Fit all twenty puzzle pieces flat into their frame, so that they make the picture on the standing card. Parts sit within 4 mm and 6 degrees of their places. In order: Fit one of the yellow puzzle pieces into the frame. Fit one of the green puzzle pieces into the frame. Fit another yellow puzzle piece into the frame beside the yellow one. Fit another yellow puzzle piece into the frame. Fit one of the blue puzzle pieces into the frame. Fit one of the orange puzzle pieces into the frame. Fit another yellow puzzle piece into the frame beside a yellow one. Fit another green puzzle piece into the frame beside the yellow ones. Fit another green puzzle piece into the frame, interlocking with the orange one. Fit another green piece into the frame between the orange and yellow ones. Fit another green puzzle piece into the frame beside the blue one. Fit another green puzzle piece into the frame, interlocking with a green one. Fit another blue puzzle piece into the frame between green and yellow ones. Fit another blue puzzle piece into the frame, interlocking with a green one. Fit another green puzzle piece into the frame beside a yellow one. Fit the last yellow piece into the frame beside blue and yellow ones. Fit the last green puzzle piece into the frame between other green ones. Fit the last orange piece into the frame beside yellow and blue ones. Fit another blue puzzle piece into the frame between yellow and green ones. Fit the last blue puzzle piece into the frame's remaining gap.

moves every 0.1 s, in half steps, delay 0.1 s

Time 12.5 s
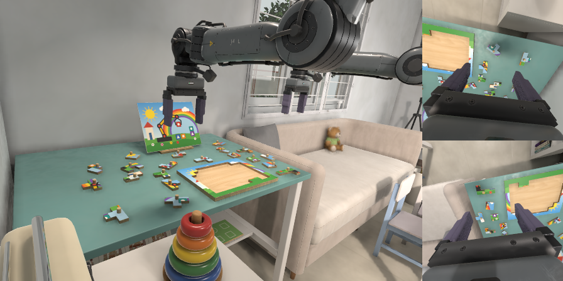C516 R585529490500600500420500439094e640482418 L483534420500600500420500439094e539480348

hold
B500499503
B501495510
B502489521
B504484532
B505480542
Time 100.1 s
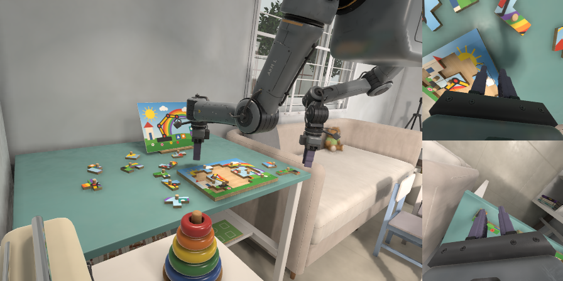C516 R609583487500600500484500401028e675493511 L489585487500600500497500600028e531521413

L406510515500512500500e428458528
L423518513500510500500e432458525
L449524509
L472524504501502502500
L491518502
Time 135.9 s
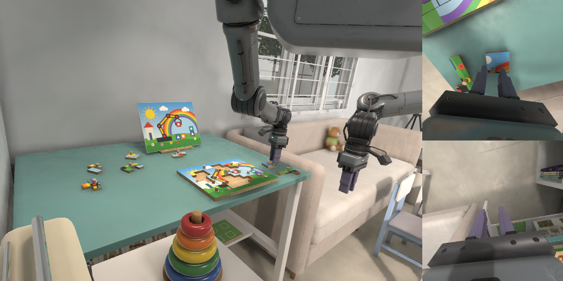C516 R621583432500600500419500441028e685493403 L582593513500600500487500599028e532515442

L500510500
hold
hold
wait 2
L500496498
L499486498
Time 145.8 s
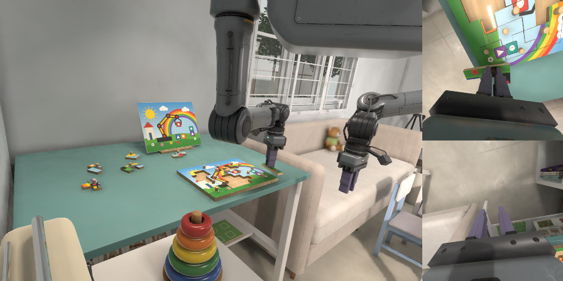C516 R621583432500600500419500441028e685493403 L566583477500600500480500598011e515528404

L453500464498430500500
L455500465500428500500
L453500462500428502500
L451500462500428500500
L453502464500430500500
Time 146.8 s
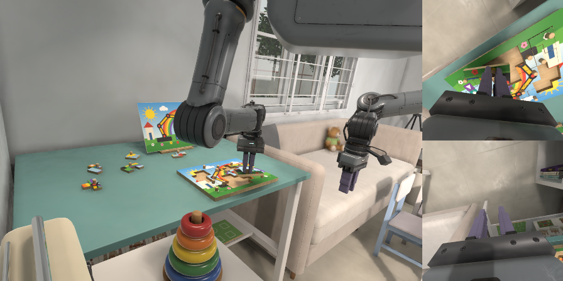C516 R621583432500600500419500441028e685493403 L539583456500600500400500501011e496524379

L467522476500452500500
L481526485500470500500
L494526492500488500500
L498516500500496500500
L500506500
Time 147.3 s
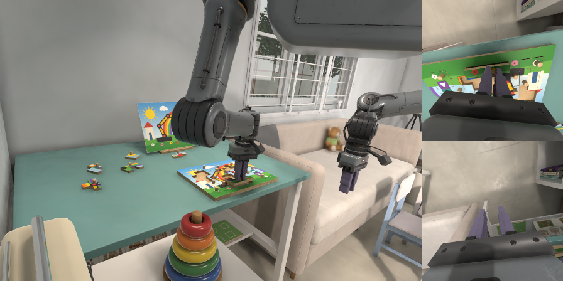C516 R621583432500600500419500441028e685493403 L533589452500600500405500469011e496521371

L500502500
hold
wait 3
L500504500
L500508500
L502510500
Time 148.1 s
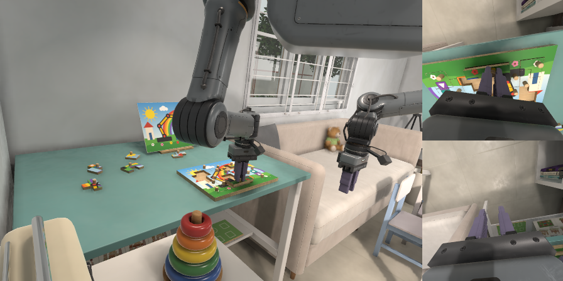C516 R621583432500600500419500441028e685493403 L533590452500600500405500469011e497521371

L500512500
L500512500
L500510500
hold
hold
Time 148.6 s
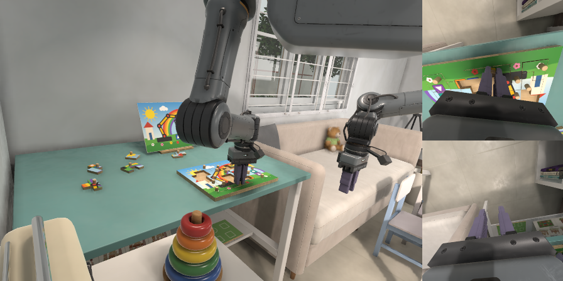C516 R621583432500600500419500441028e685493403 L533593452500600500405500469011e499521371

hold
L500500500500500500517
hold
hold
hold
hold
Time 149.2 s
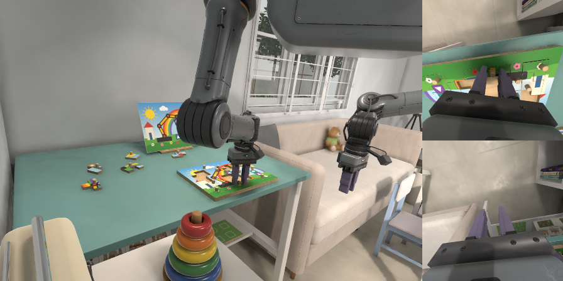C516 R621583432500600500419500441028e685493403 L533593452500600500405500469028e499521371

hold
L500494500
L500486500
L493478504
L479468511
L458466521502502500500
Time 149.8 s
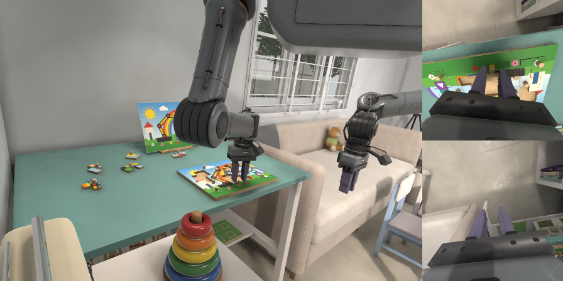C516 R621583432500600500419500441028e685493403 L532589452500600500405500469028e497521371

L437474533
L420486543504502501500
L412494549
L406498550503502503500
L402500551505502503500
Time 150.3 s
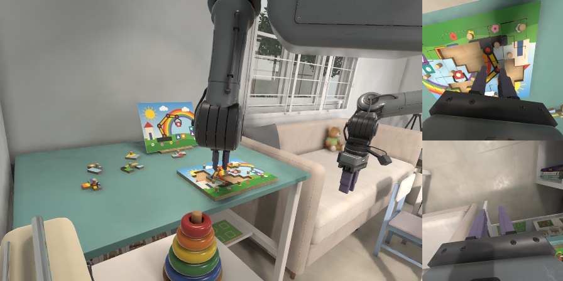C516 R621583432500600500419500441028e685493403 L513584463500600503404501471028e506522371

L402500551505502503500
L404500551503502503500
L401500553503502503500
L401498553505502503500
L401498553
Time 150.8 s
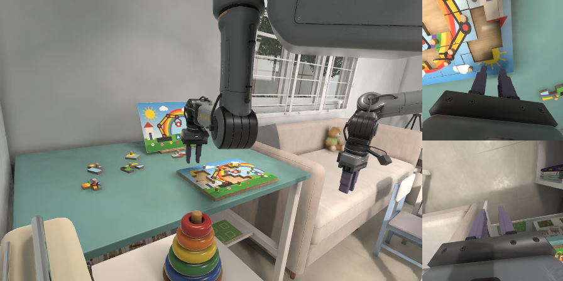C516 R621583432500600500419500441028e685493403 L486584477499600506404500473028e516526386

L402500551504500501500
L401498553506502501500
L401498553505502503500
L402498551505502503500
L402498551
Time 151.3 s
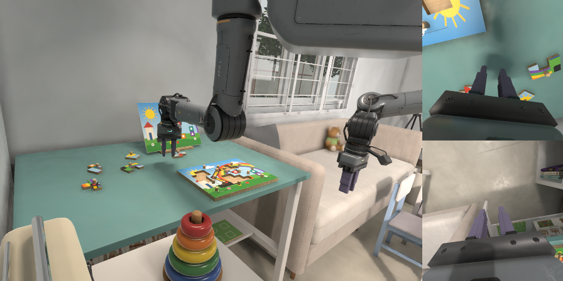C516 R621583432500600500419500441028e685493403 L459584491498599511403500474028e511528407

L404498551503502503500
L401498553505502503500
L402498551
L404498549504502501500
L409504547506502501500
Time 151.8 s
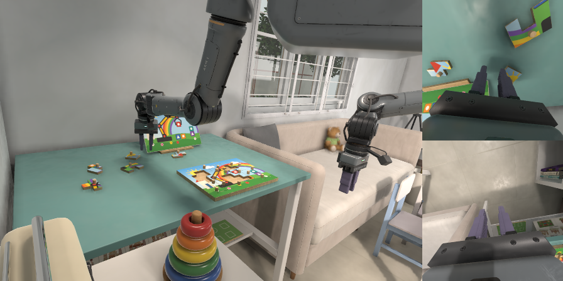C516 R621583432500600500419500441028e685493402 L432584505497599514403500476028e495522428

L418514542505502503500
L437520533
L463524518
L484522508
L495514503502500500500
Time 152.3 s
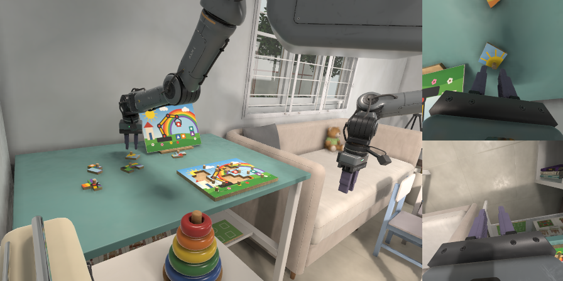C516 R621583432500600500419500441028e685493402 L415589513496599517403500477028e478511441

L500506502
L500502500
hold
L500500498
hold
hold
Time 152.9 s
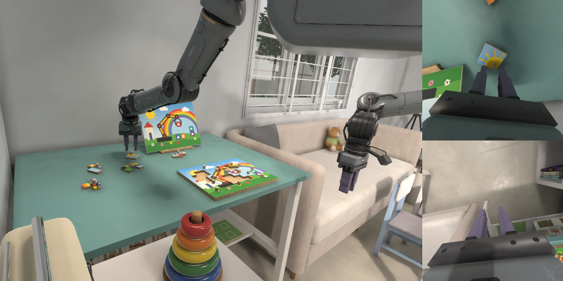C516 R621583432500600500419500441028e685493403 L415590514496598518403500477028e477510442

L500514500500500500472
L500526500
L500522500
L498510500
hold
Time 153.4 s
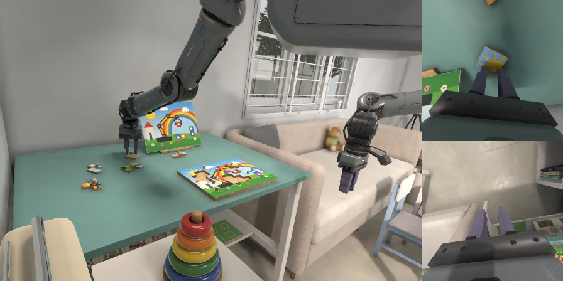C516 R621583432500600500419500441028e685493403 L415594514496598517403500477028e476508443

hold
hold
hold
hold
hold
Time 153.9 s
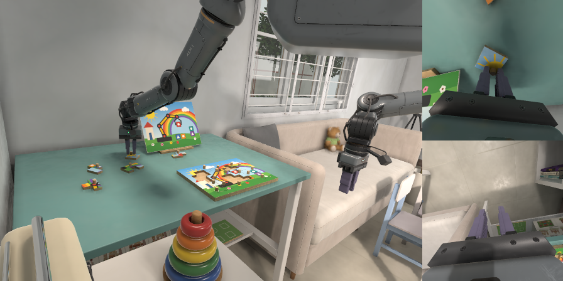C516 R621583432500600500419500441028e685493403 L415594514496598518403500477012e475508443

hold
L500492500
L502482500
L504466499
L512454493500496500500e534526485
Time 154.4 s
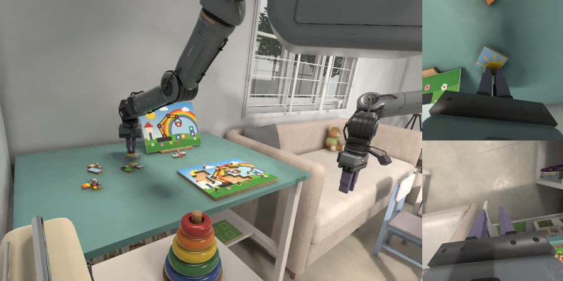C516 R621583432500600500419500441028e685493403 L415592514496598518403500477011e476509442

L538458478500490500500
L567468466498482500500
L587486455498478500500
L591496452500476500500
L594502450500476500500
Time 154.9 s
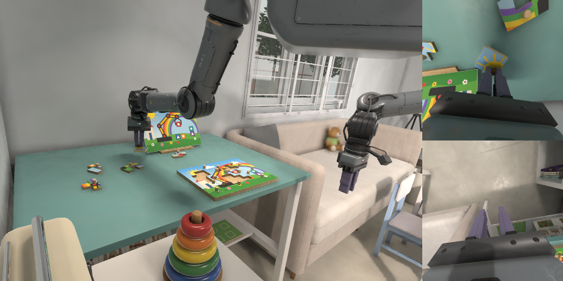C516 R621583432500600500419500441028e685493403 L427583507493598517406500466011e492520431

L596502451500474498500
L596502449499474498500
L596502449498474500500
L596502449500474500500
L596502449500474498500
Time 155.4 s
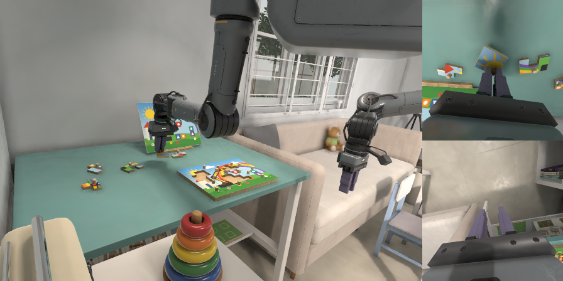C516 R621583432500600500419500441028e685493403 L453582493490598515417500444011e508528409

L596502449499476498500
L594502450498476500500
L592502450500476500500
L589504451500476500500
L579514459500478500500
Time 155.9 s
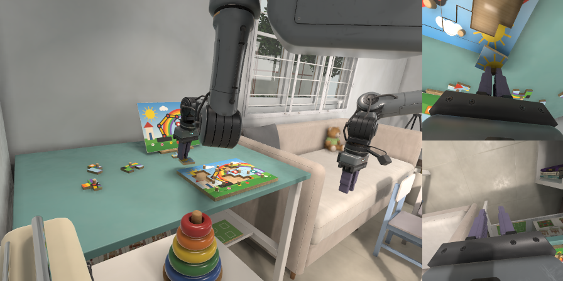C516 R621583432500600500419500441028e685493403 L480583479486598512433500426011e506527387

L561522467500484498500
L535526482500490498500
L516526493
L502516500
L498506501
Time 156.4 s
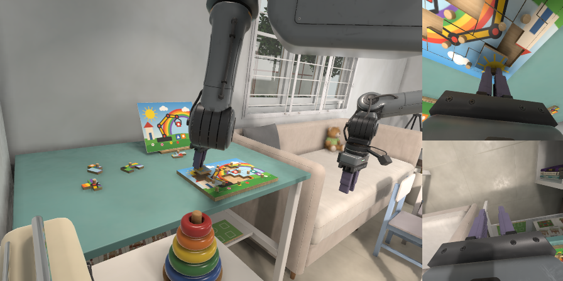C516 R621583432500600500419500441028e685493403 L494588471486598511443500418011e504525380

L500502502
hold
L500500500
hold
hold
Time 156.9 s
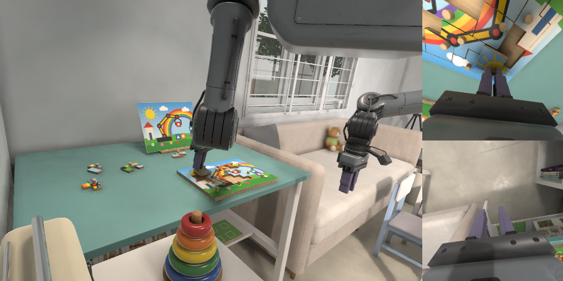C516 R621583432500600500419500441028e685493403 L494589472485598511443500418011e505525380

hold
L500504500
L500506500498498500500
L500510498
L500514500
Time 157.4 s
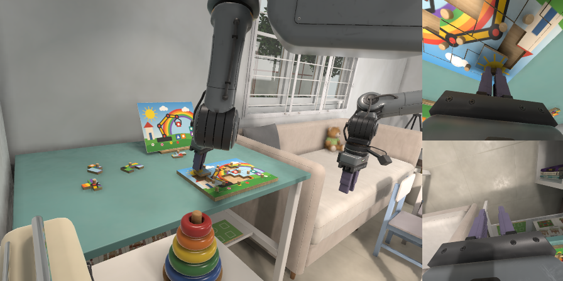C516 R621583432500600500419500441028e685493403 L493590471486598510444500417011e505525381

L500514500
L500508500
hold
hold
L500500500500500500517
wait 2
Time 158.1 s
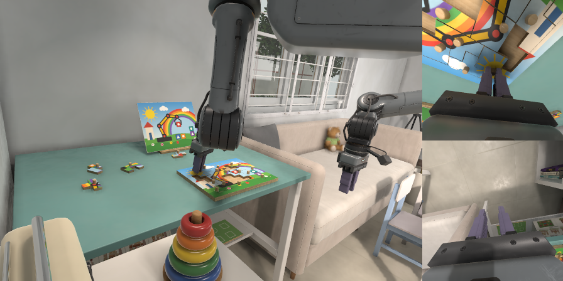C516 R621583432500600500419500441028e685493403 L493593471485598510444500417011e508525381

hold
hold
hold
hold
L500492500
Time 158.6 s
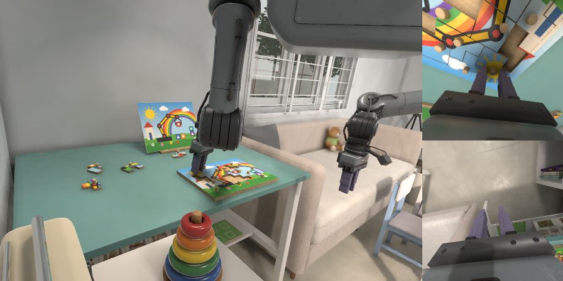C516 R621583432500600500419500441028e685493403 L493593471486598510444500417028e508525381

L498482500
L485472501500498500500
L469464503499496498500
L445470508499494498500
L424480511497490495500
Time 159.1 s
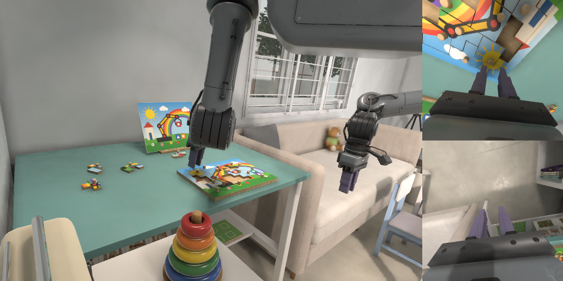C516 R621583432500600500419500441028e685493403 L489586472486599509445500416028e503525381

L409492512496488493500
L401498512496488493500
L397500511497486495500
L396500513497486495500
L396500513497488495500
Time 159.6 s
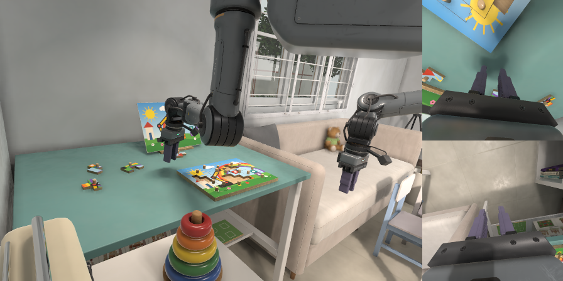C516 R621583432500600500419500441028e685493403 L463584475492600504456500410028e508528393

L394498512497486493500
L394500512496486493500
L398502513497488495500
L409510512497488495500
L424520507497490495500
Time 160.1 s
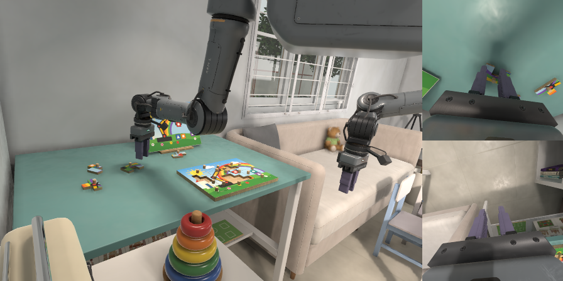C516 R621583432500600500419500441028e685493403 L434585478498600501467500406028e499526413

L450524505499494498500
L474522504500496500500
L491516502
L496508499
hold
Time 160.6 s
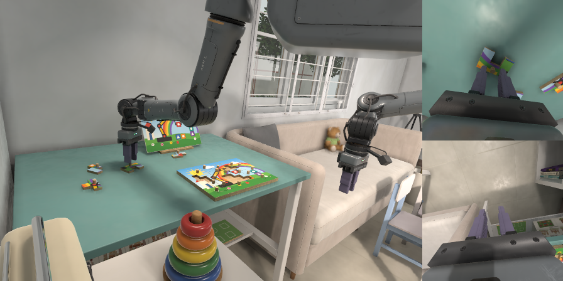C516 R621583432500600500419500441028e685493403 L425590479500600500471500404028e492523423

hold
hold
L500514500500500500472
L500526500
L500522500
L500510500
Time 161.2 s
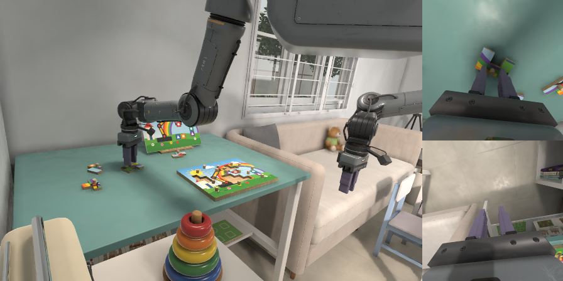C516 R621583432500600500419500441028e685493403 L425593479500600500471500404026e492523424

L500504500
hold
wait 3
L500494500
L500484498
L504466499500498500500
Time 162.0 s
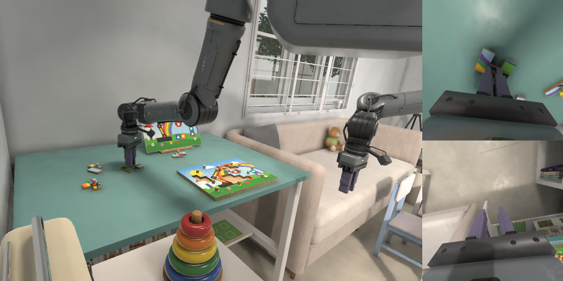C516 R621583432500600500419500441028e685493403 L425594479500600500471500404011e492523425

L515454497500494500500
L545456492500484500500
L575468487500476500500
L596486483500468498500
L603496481500464498500
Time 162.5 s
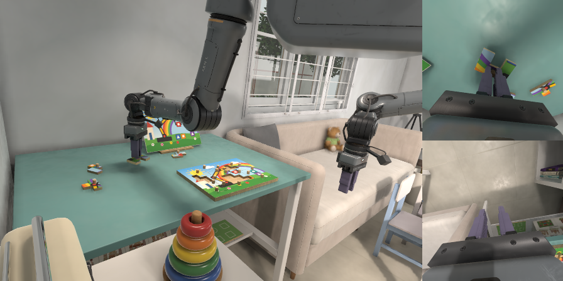C516 R621583432500600500419500441028e685493403 L434584478499600500482500402011e496525416

L605500481499464498500
L607502482499464498500
L607502482500462500500
L609502480500462500500e501500445
L609502480500462498500
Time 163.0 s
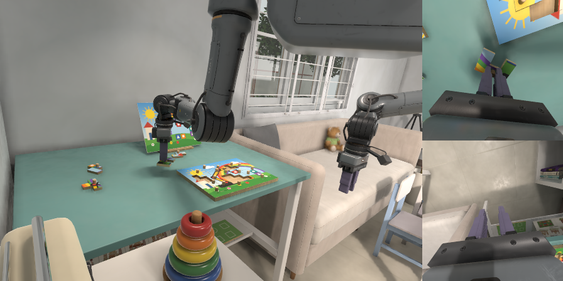C516 R621583432500600500419500441028e685493403 L462583473499600500517500401011e504528399

L607500482500462498500
L606500484499464498500
L607500482499464498500
L605500481500462500500e481494475
L605500481500462500500e487494478
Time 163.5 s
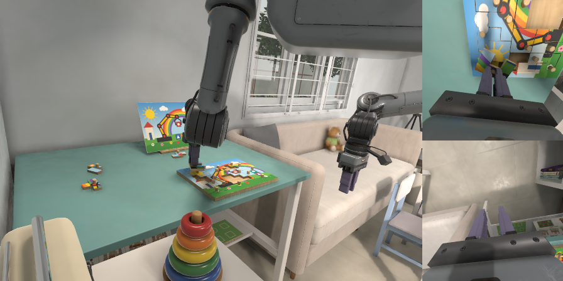C516 R621583432500600500419500441028e685493403 L492583468500600500550500413011e499526388

L606500484500464498500e481496494
L602502485500464498500e485498505
L588510486500468500500e498500508
L570518490500476500500e519504508
L542524495500486498500e537506498
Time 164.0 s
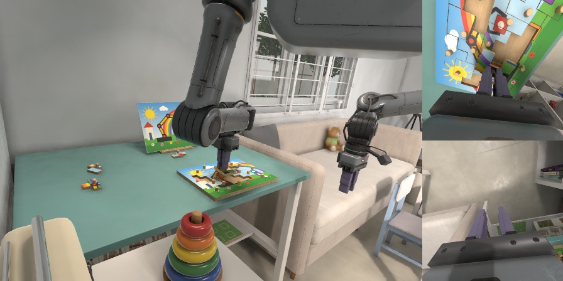C516 R621583432500600500419500441028e685493403 L520584463500600500576500435011e495525386

L519524498500494498500e544506490
L504516499500498500500e531502491
L500506500
L498502501
hold
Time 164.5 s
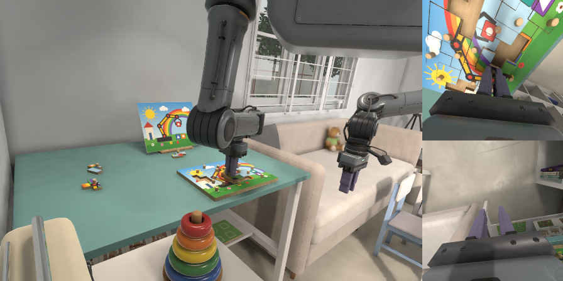C516 R621583432500600500419500441028e685493403 L526589462500600500580500440011e503526385

hold
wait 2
L500504500
L500508502
L500512502
L500512502
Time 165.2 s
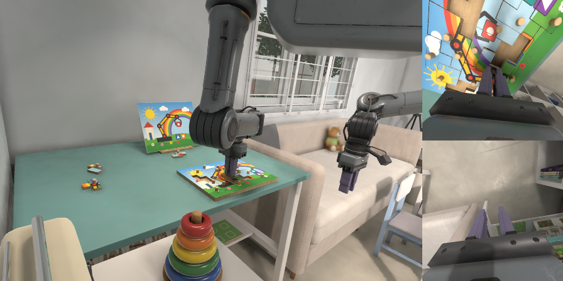C516 R621583432500600500419500441028e685493403 L526590462500600500580500440011e505526385

L500512500
L500508498
L500504500
hold
hold
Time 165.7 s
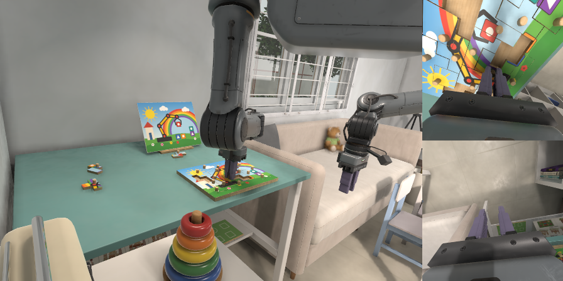C516 R621583432500600500419500441028e685493403 L526593462500600500580500440011e510526383

L500500500
L500500500500500500517
hold
hold
hold
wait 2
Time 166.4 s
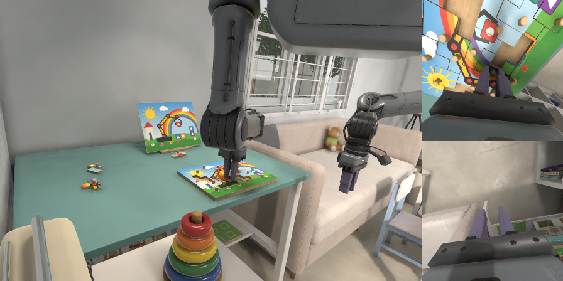C516 R621583432500600500419500441028e685493403 L526593462500600500580500440026e510526383

L500498500
L500492500
L498482500
L484472498500496500500
L464466498500490500500
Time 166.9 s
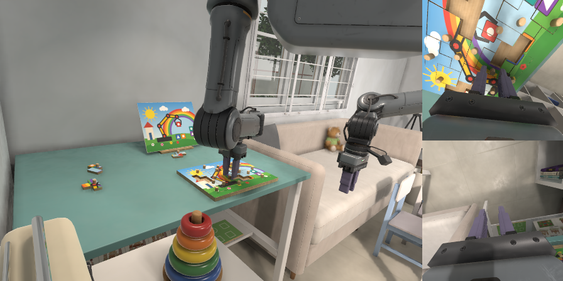C516 R621583432500600500419500441028e685493403 L525590462500600500581500441028e506526384

L439470496500484500500e460492485
L419480493498480500500
L406492490498476500500
L399498491500474500500
L394500488500472500500
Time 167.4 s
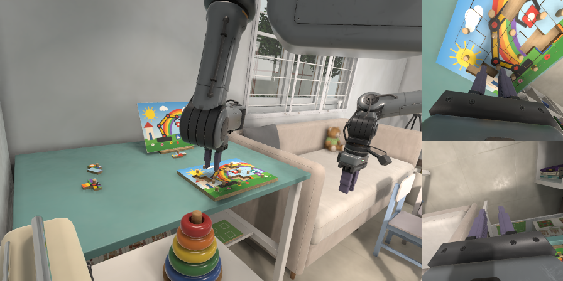C516 R621583432500600500419500441028e685493403 L505584461500600500590500456028e499525381

L393502485500472500500
L391502485500472502500
L393502483500472502500
L392500481500472502500
L392500479500472502500
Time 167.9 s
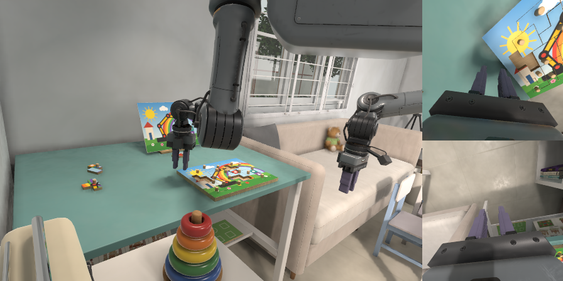C516 R621583432500600500419500441028e685493403 L475584456501600500598499482028e507526382

L392500477500472502500
L395500475500472500500
L395500473500472500500
L393500473500472502500
L394500471500472502500
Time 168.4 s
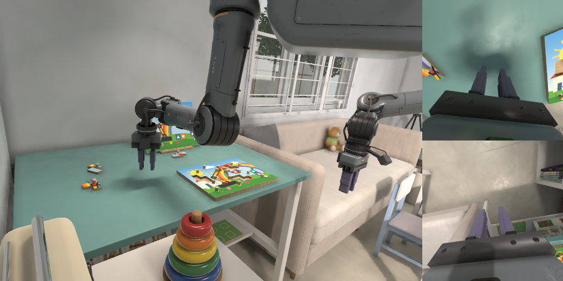C516 R621583432500600500419500441028e685493403 L446584449501600500600499509028e505527393

L396500470500474502500
L397500468500474502500
L399502466500472502500
L407508468500474502500
L422516472500480502500
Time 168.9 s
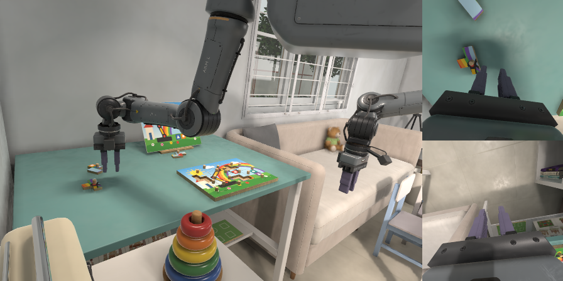C516 R621583432500600500419500441028e685493403 L418585440500600501594499534028e494526407

L449524480500486502500
L474526490498492501500
L489518495
L496508499
hold
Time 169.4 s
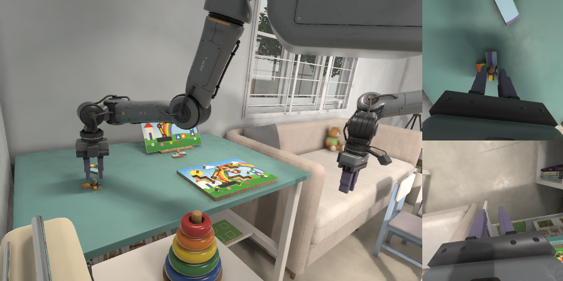C516 R621583432500600500419500441028e685493403 L408590436500600500590500543028e488523418

L500500500500500500500
L500500500
hold
L500502500500500500472
L500514500
L500524502
L501520502
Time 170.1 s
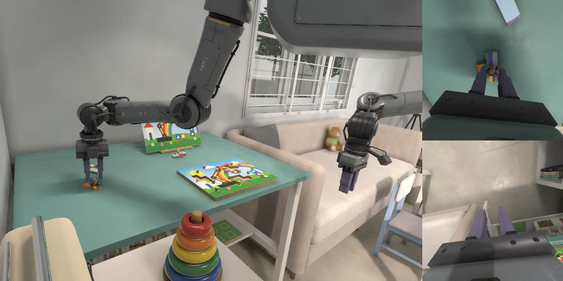C516 R621583432500600500419500441028e685493403 L408592436500600500590500543028e488523419

L500510500
hold
hold
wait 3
L500496498
L502486500
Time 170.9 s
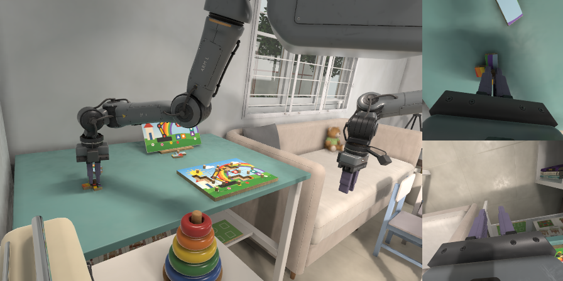C516 R621583432500600500419500441028e685493403 L408594437500600500590500543011e488522421

L504468501500502500500
L511454505500504500500
L536456514500514500500
L563468527500524498500
L584484534500530498500
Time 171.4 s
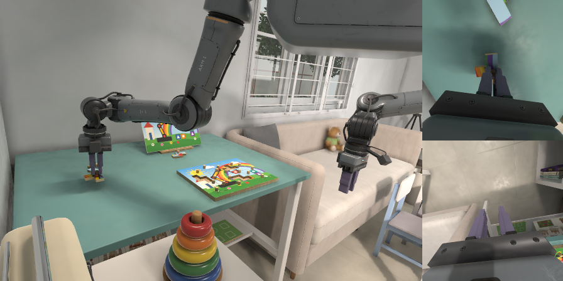C516 R621583432500600500419500441028e685493403 L411585438499600500592501538011e489524412

L593496540500534498500
L597500541500538498500
L597500541500538498500
L597500541500538498500
L599500544500538498500
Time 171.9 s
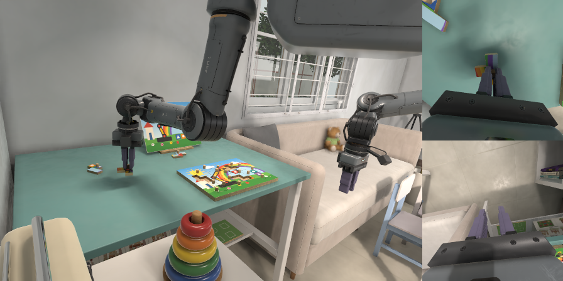C516 R621583432500600500419500441028e685493403 L436583449500600500600500507011e499527398

L597500543500536500500
L597500543502536500500
L597502541502538499500
L597502541500538498500
L595500543500536500500
